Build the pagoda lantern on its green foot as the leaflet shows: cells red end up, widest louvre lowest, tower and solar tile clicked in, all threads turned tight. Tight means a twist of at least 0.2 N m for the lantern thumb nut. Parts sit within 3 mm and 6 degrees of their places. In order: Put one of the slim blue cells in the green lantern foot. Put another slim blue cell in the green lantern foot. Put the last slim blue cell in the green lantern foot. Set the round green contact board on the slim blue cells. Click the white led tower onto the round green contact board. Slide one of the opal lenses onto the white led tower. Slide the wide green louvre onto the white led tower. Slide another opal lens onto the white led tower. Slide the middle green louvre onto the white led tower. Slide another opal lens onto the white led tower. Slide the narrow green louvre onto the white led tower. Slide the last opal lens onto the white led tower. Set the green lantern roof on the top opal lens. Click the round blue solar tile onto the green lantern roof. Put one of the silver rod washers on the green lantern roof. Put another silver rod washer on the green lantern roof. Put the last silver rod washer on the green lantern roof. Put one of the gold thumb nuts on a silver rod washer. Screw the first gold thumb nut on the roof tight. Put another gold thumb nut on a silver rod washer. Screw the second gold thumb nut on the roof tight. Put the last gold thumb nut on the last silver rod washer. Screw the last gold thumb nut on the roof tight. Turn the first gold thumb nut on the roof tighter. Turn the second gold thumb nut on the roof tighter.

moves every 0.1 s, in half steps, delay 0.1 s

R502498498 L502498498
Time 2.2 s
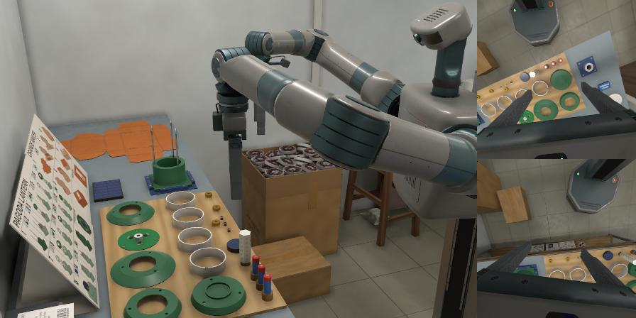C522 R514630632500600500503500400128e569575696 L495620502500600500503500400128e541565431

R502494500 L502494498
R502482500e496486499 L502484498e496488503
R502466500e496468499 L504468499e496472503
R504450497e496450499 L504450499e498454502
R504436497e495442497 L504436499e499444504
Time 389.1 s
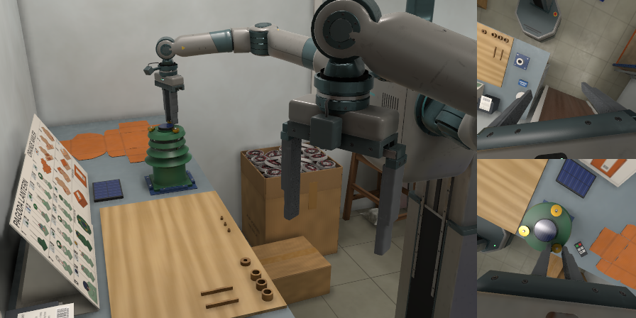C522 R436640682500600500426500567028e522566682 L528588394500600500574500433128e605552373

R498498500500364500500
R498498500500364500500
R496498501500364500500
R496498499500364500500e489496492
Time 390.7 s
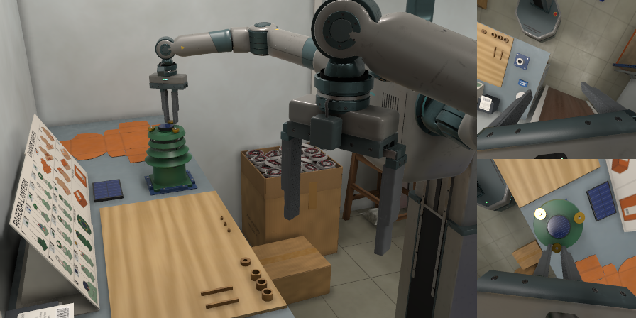C522 R436640682500600500407500536023e521566682 L528588394500600500574500433128e605552373

R505498495500630500500
R505498495500594500500
R504498497500554500500
hold
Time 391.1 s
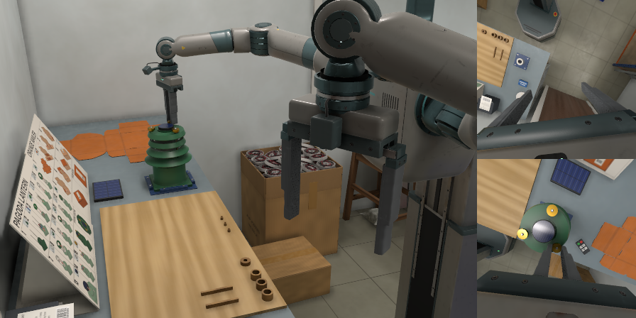C522 R437640682500600500456500590023e522567683 L528588394500600500574500433128e605552373

hold
hold
hold
R500498500500458500510e495494495
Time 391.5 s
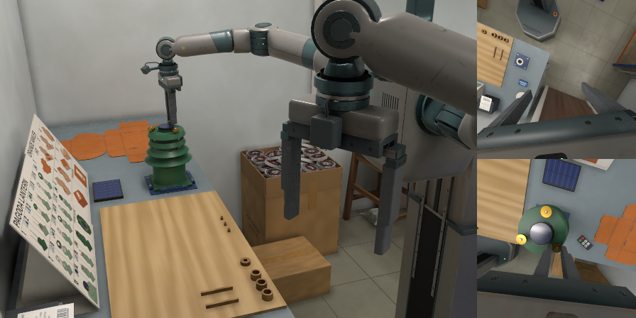C522 R437640682500600500461500592023e522567683 L528588394500600500574500433128e605552373

R500498502500416500505
R499496504500382500500
R499496504500370500500
R498496502500366500500
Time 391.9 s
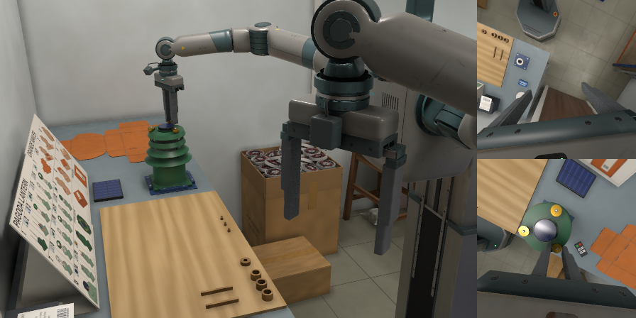C522 R436640682500600500426500567028e522567682 L528588394500600500574500433128e605552373

R498498500500364500500e491496493
R496498501500364500500
R496498501500364500500
R496498499498364500500
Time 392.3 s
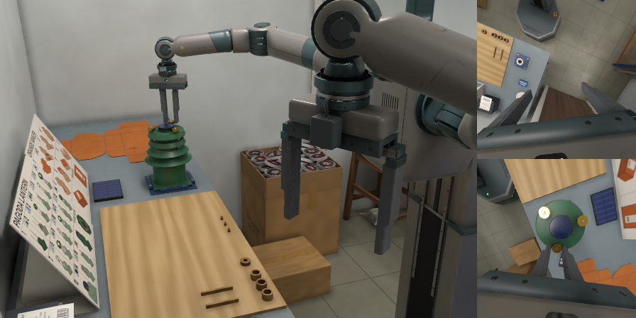C522 R436640682500600500400500498028e521566682 L528588394500600500574500433128e605552373

R498498498500370500500
R500498498500406500500
R502496498500452500472
R504496499500520500500
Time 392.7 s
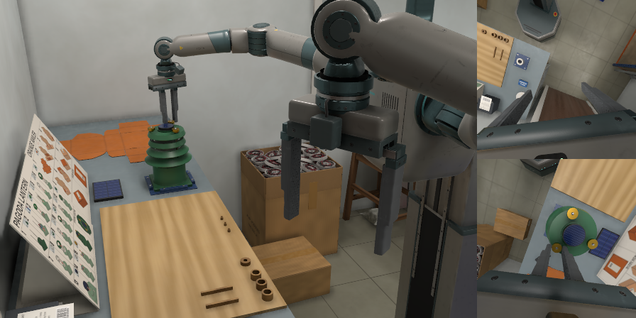C522 R435640682500600500419500442028e520567682 L528588394500600500574500433128e605552373

R506498501500576500500e495492497
R506498501500614500500
R508498501500630500500
R508498499500634500500
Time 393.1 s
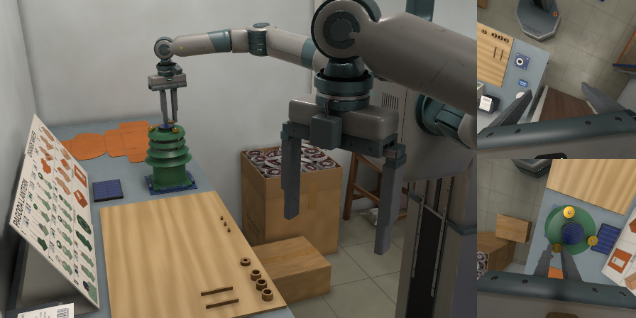C522 R435640682500600500404500472023e521566682 L528588394500600500574500433128e605552373

R508496499500636500500
R508496499500636500500
R508496497500636500500
R508496497500636500500e502494500
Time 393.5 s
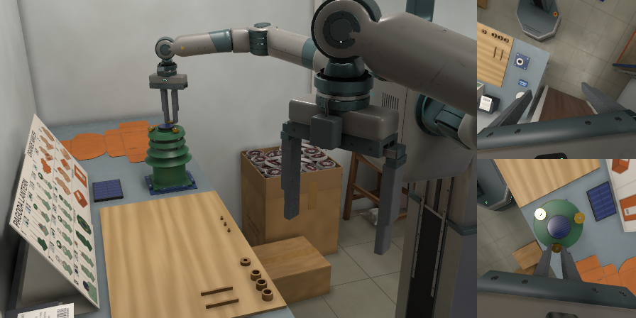C522 R436640682500600500411500545023e522567683 L528588394500600500574500433128e605552373

R505496495500630500500
R505496495500594500500
R504496497500548500510
R502496500500480500506
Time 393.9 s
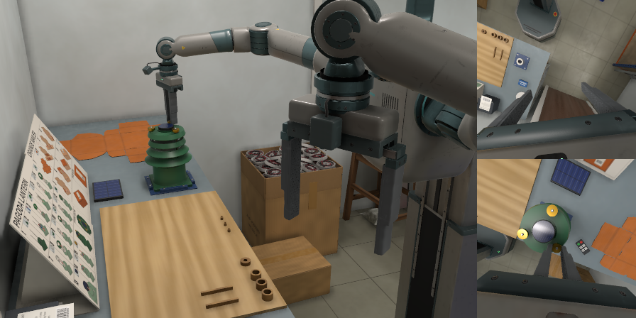C522 R437640682500600500452500588023e522566683 L528588394500600500574500433128e605552373

R500498502500424500500
R499498504500386500500
R499498504500370500500
R498498502500366500500e491498493
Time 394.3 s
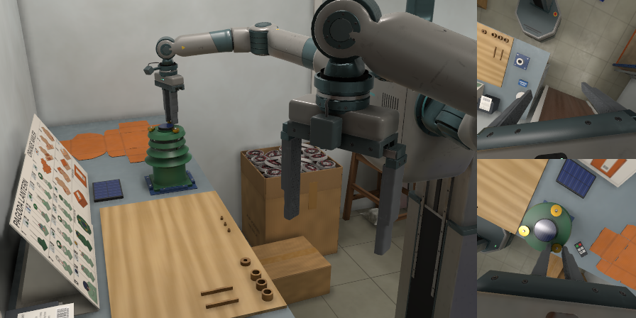C522 R436640682500600500426500567029e522567682 L528588394500600500574500433128e605552373

R498498500500364500500
R498498500500364500500
R498498498500364500500
R498498498500364500500
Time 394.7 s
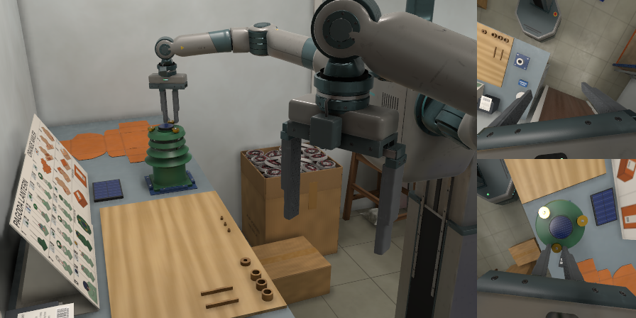C522 R436640682500600500400500508029e521567682 L528588394500600500574500433128e605552373

R498498498500370500500e493496493
R498498498500406500500
R500496498500454500472
R502496500500520500500
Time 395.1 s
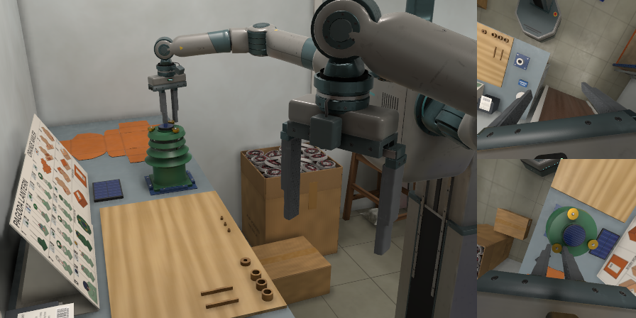C522 R435640682500600500421500438026e520566681 L528588394500600500574500433128e605552373

R506496501500576500500
R506496501500612500500
R508496501500630500500
R508496499500634500500
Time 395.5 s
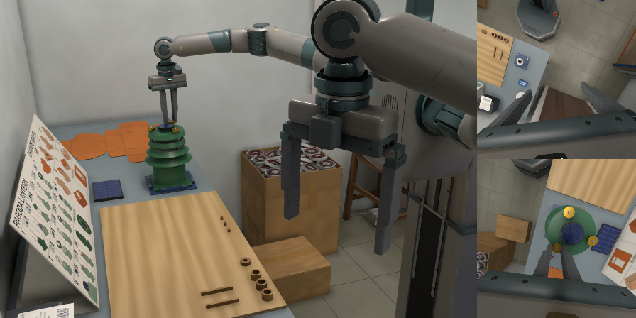C522 R435640682500600500407500463024e521567682 L528588394500600500574500433128e605552373

R508496499500636500500e502492500
R508496497502636500500
R508496497502636500500
R507496495500636500500
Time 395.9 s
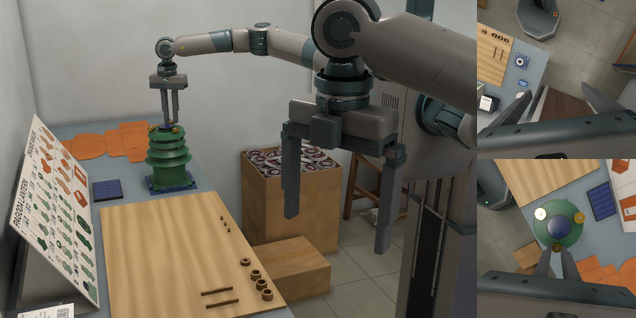C522 R436640682500600500411500545024e522566682 L528588394500600500574500433128e605552373

R505496495500630500500
R505496495500596502500
R504496497
hold
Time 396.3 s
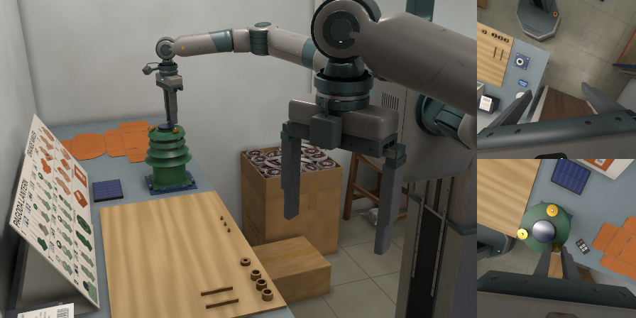C522 R437640682500600500456500590024e522566683 L528588394500600500574500433128e605552373

R502496500500506500500
hold
hold
hold
R500496500500458500510
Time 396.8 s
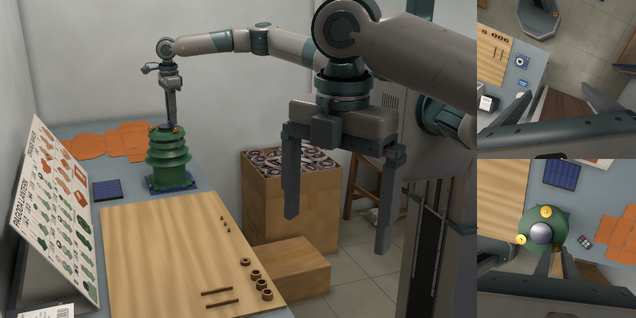C522 R437640682500600500461500592024e522566683 L528588394500600500574500433128e605552373

R500496502500416500504
R501498504500382500500e493498495
R499498504500370500500
R498498502500366500500
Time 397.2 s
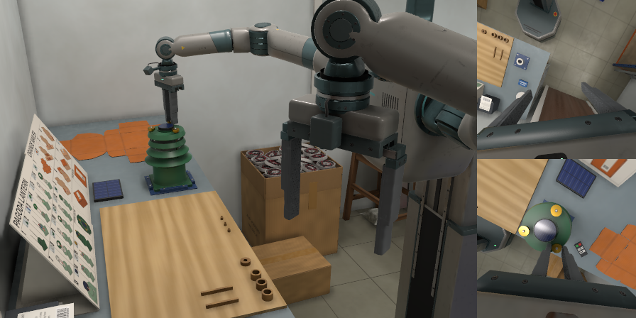C522 R436640682500600500426500567028e522566682 L528588394500600500574500433128e605552373

R498498500500364500500
R498498500500364500500
R496498501498364500500e489496492
R496498499500364500500
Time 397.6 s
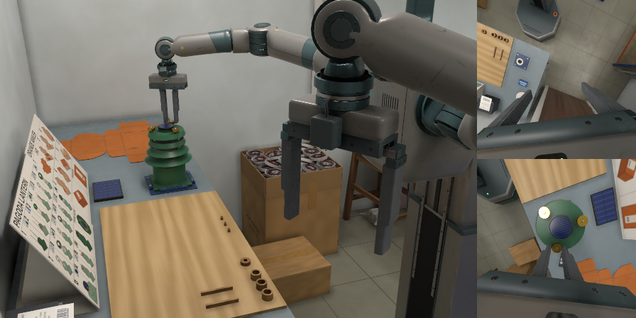C522 R436640682500600500400500498028e521567682 L528588394500600500574500433128e605552373

R498498498500370500500
R499496496500406500500
R502496498500454500472
R504496499500520500500
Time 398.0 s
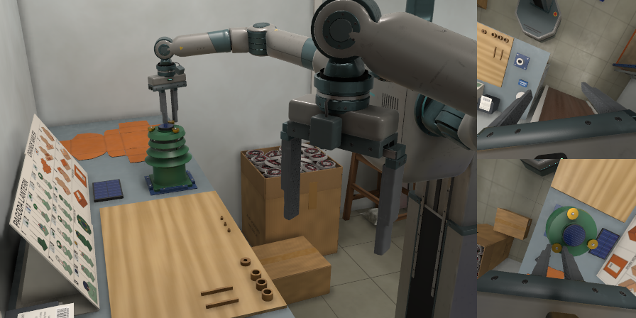C522 R435640682500600500419500441028e520567682 L528588394500600500574500433128e605552373

R504498501500576500500
R506498501500614500500
R508498501500630500500e502492500
R508498501500634500500e500494500
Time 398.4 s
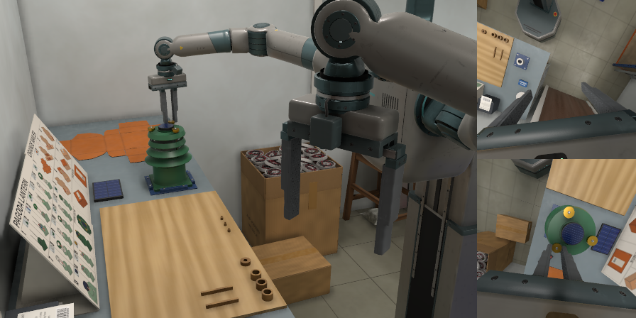C522 R435640682500600500404500472024e521567682 L528588394500600500574500433128e605552373

R508498499500636500500e500494500
R508498499500636500500e500498500
R508498497500636500500
R508498497500636500500
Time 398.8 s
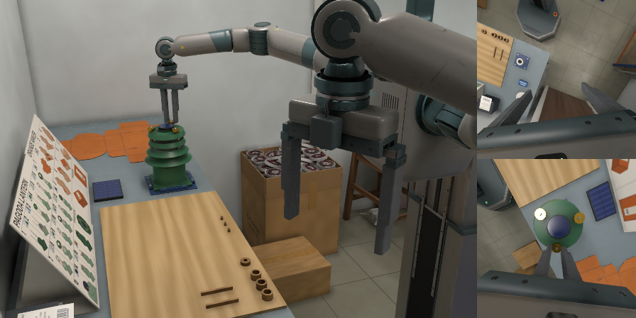C522 R436640682500600500411500545024e522566682 L528588394500600500574500433128e605552373

R505498495500630500500
R505498495500594500500
R504498497500548500510
R502498500500480500504
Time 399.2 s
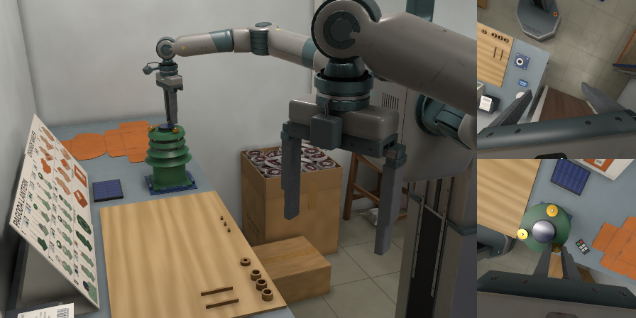C522 R437640682500600500452500588024e522566683 L528588394500600500574500433128e605552373

R500496502500424500500
R499496504500386500500e491496493
R499496504500370500500
R498498502500366500500
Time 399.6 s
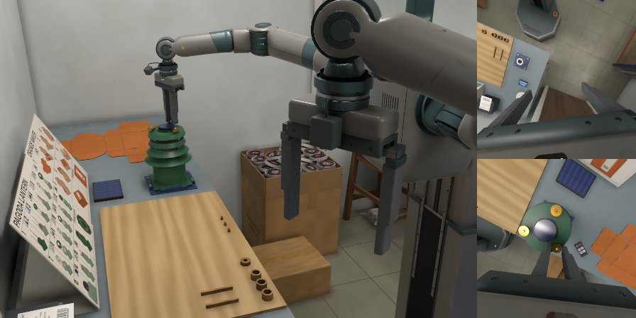C522 R436640682500600500426500567028e522566682 L528588394500600500574500433128e605552373

R498498500500364500500
R496498501500364500500
R496498499500364500500e489500492
R498498498500364500500
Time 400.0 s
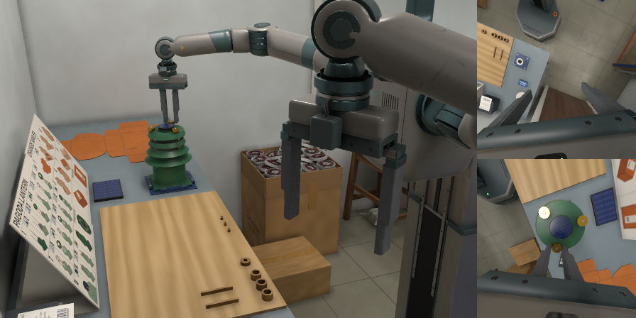C522 R436640682500600500400500498028e521567682 L528588394500600500574500433128e605552373

R498496498500370500500
R500496498500406500500
R500498498500452500472
R504498499500520500500
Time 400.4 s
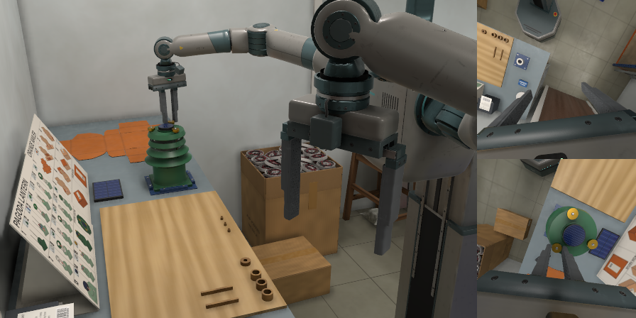C522 R435640682500600500419500442028e520567682 L528588394500600500574500433128e605552373

R506498501500576500500e500492498
R506498501500614500500
R508498501500630500500
R508498499500634500500
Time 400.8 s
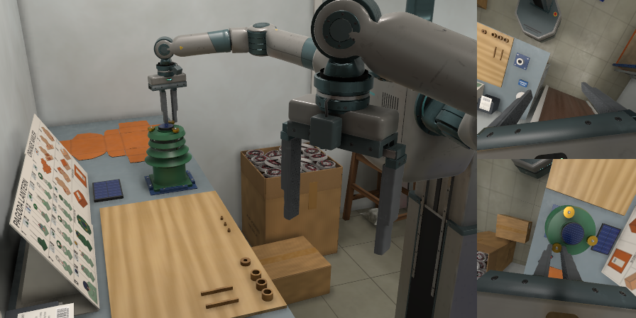C522 R435640682500600500404500472023e521566682 L528588394500600500574500433128e605552373

R508498499500636500500
R508498497500636500500
R508498497500636500500
R507498495500636500500e502494500
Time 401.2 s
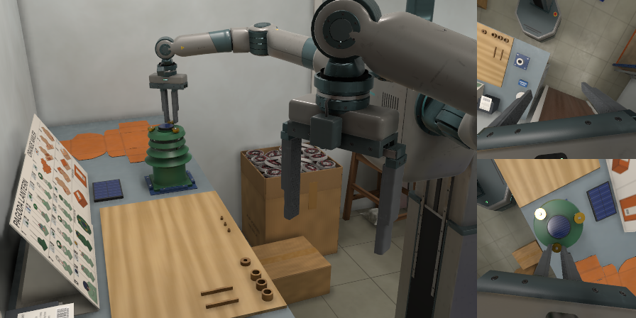C522 R436640682500600500411500545023e522567682 L528588394500600500574500433128e605552373

R505498495500630500500
R505498495502596500500
R504498497
hold
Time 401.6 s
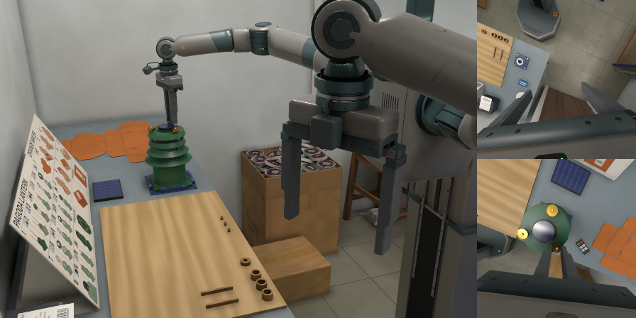C522 R437640682500600500456500590023e522566683 L528588394500600500574500433128e605552373

hold
hold
hold
R500498500500460500510
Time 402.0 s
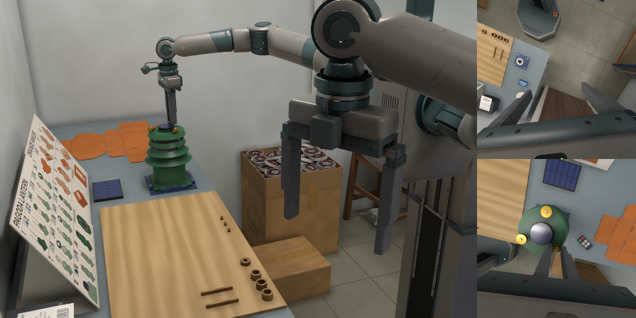C522 R437640682500600500460500592023e522566683 L528588394500600500574500433128e605552373

R500498502500418500506
R499498504500382500500
R499498504500368500500
R498496502500366500500e495498495
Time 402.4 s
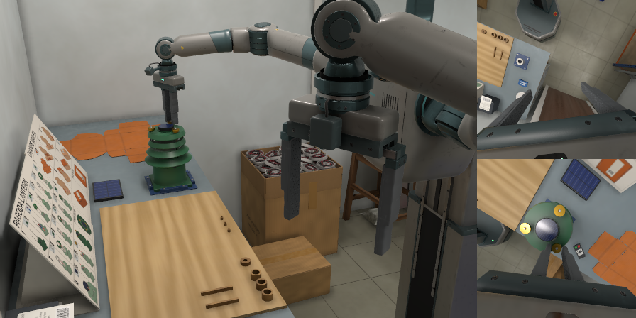C522 R436640682500600500426500567029e522566682 L528588394500600500574500433128e605552373

R498496500498364500500
R496496501498364500500
R496498501500364500500
R498498498500364500500
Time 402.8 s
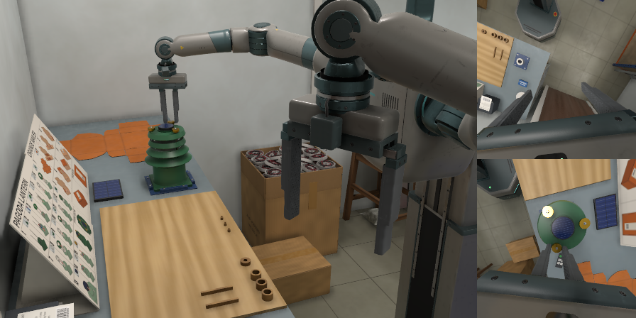C522 R435640682500600500401500489029e521567682 L528588394500600500574500433128e605552373

R497498496500370500500e493498493
R500498498500406500500
R500496498500454500472
R504498499500520500500
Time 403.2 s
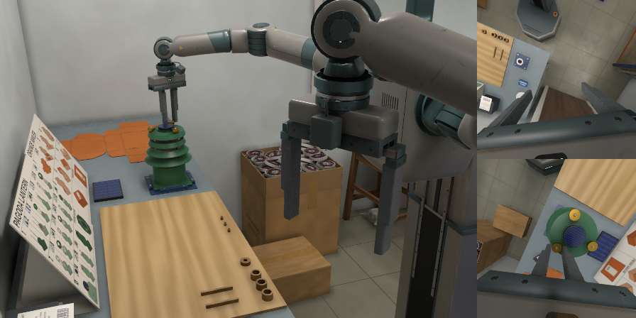C522 R435640682500600500422500437024e520567681 L528588394500600500574500433128e605552373

R506498501500576500500
R506498501500614500500
R508498501500630500500e500496500
R508498501500634500500e500496500
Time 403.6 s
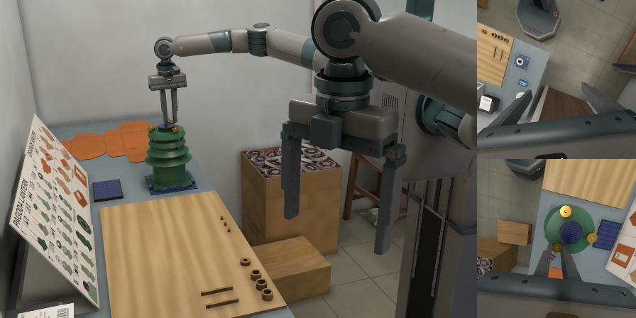C522 R435640682500600500402500481023e521567682 L528588394500600500574500433128e605552373

R508498499500636500500e500494500
R508496499500636500500e500496500
R508496497502638500500
R508496497502638500500
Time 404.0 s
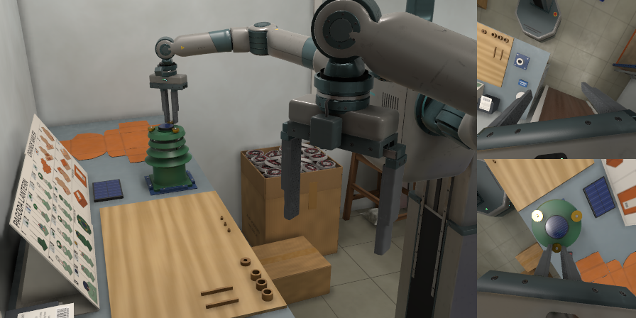C522 R436640682500600500415500553023e521566682 L528588394500600500574500433128e605552373

R505496495502630500500
R506496497500596502500
R504496497500548502510
R502496500500482502506
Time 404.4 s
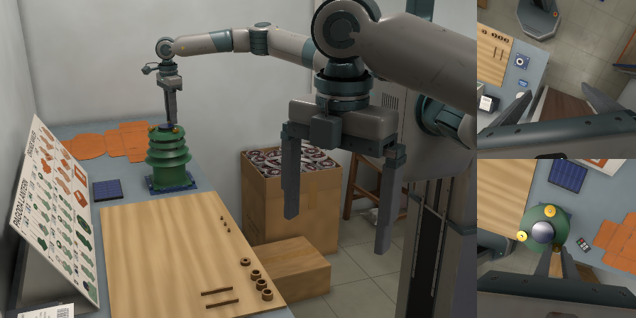C522 R437640682500600500457500590024e522566683 L528588394500600500574500433128e605552373

R500496502500426500500
R498498502500388500500e491496493
R498498502500370500500
R496498503500366500500
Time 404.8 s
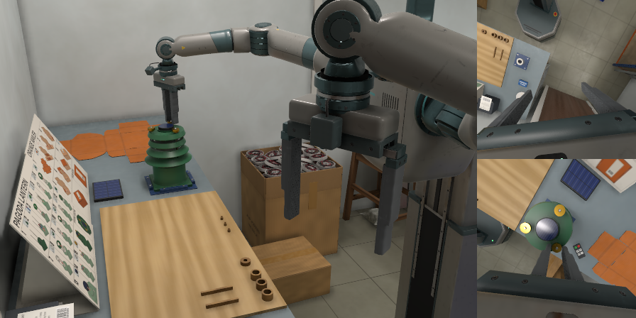C522 R436640682500600500426500567029e522567683 L528588394500600500574500433128e605552373

R498498502500364500500
R498498500500364500500
R498498498500364500500
R498498498500364500500e487498492
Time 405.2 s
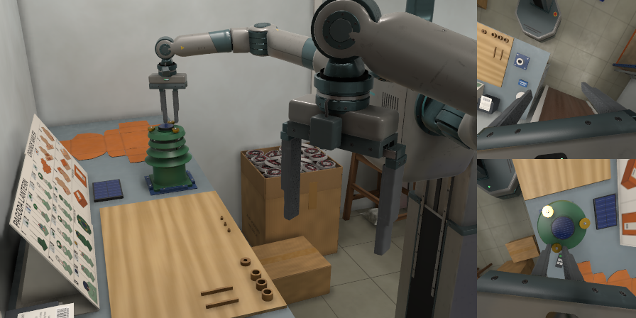C522 R436640682500600500400500498029e521567682 L528588394500600500574500433128e605552373

R498498498500370500500
R498496498500406500500
R500498498500454500472
R504498499500520500500
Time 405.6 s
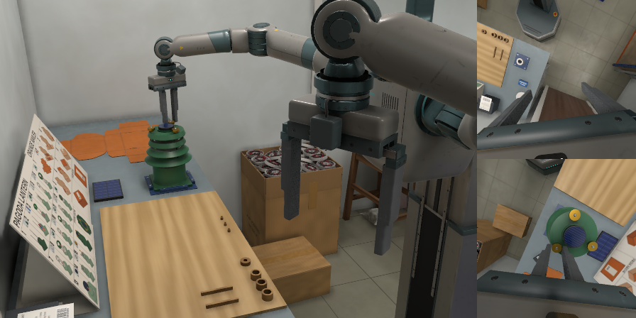C522 R435640682500600500421500438027e521567682 L528588394500600500574500433128e605552373

R506498501500576500500
R506498501500612500500e498498498
R508498501500630500500
R508498501500636500500
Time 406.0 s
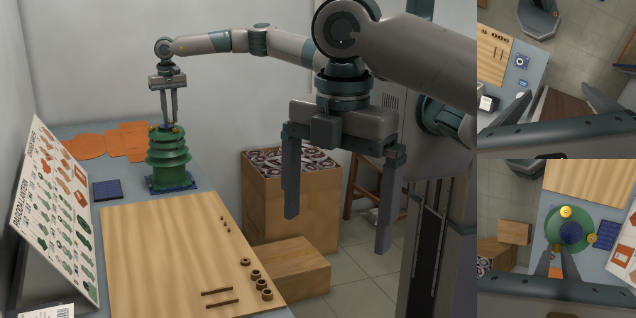C522 R435640682500600500404500471023e521567682 L528588394500600500574500433128e605552373

R508498499500638500500
R508498499500638500500e502494500
R508498497500638500500
R508498497500638500500
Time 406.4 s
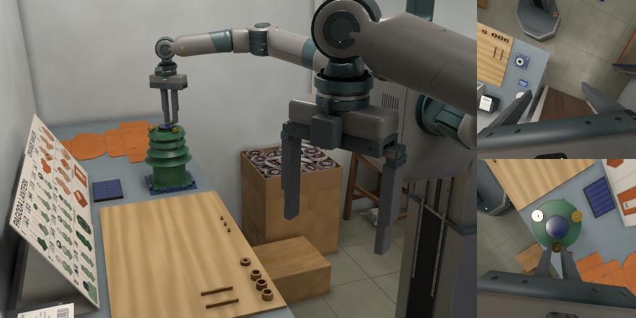C522 R436640682500600500410500544023e521567682 L528588394500600500574500433128e605552373

R508498497500632500500
R506498497500598500500
hold
hold
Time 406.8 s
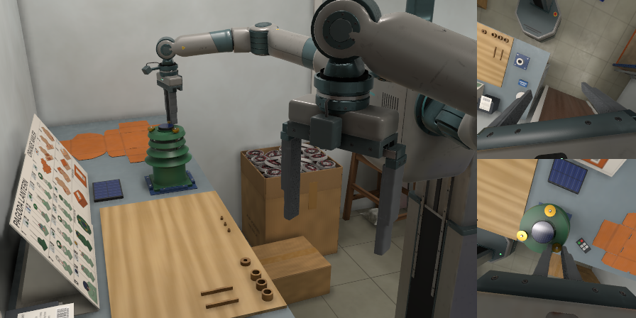C522 R437640682500600500458500591024e522566683 L528588394500600500574500433128e605552373

hold
hold
hold
R500498500500460500510
